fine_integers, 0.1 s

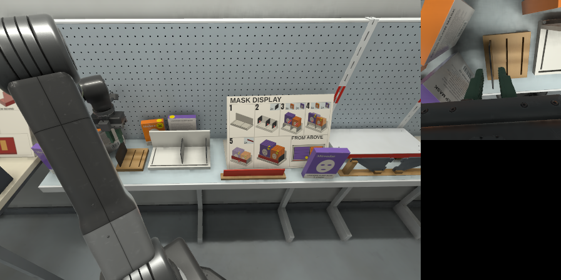R 596 -93 119, 0 0 -100, -57 -82 0, 24. Base. Head -36 42. Camera -101 -49 653, 60 -43 -67, -59 -81 0
59578,-9267,11896,-29977,9350,23,2382,0,0,0,-6289,7391

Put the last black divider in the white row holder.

59620,-9366,9615,-29938,9481,44,2382,6,-15,3,-6283,7390
